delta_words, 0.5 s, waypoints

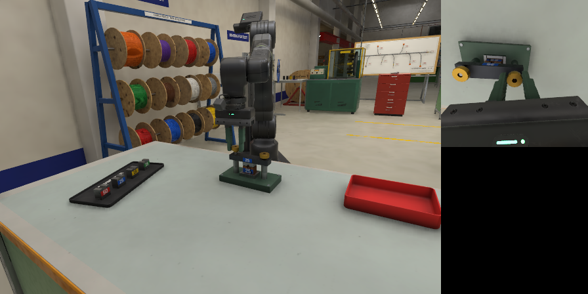R 36 231 719, 0 100 0, -91 -1 42, 27. Base. Camera 1257, -1 30 95, 100 5 0

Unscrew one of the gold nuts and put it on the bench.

R left 15 up 18 away 7 cw 27 close 27 B500500500
